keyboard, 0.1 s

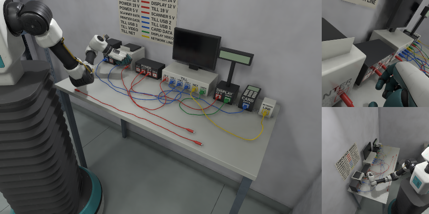R -210 630 1313, 24 95 22, 96 -21 -17, 13, tips 18 27 106, 18 67 108, 6 43 74, -10 40 66, -21 39 60. Base. Camera 695, 2 59 81, 100 -3 0

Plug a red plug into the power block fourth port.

> d1 r1 s5 k2 q3 l1
